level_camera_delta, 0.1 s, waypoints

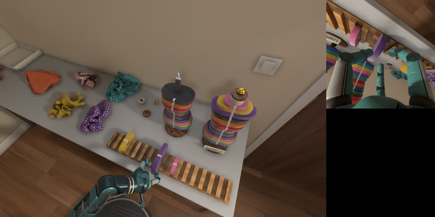R -108 783 189, 26 79 56, -91 0 42, 42, tips 0 -29 152, 26 15 152, -26 15 152. Base. Camera 1692, -5 82 57, 100 6 0

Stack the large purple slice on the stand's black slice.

R505520510501501501501t500501500i500500500m500500500 B500500500
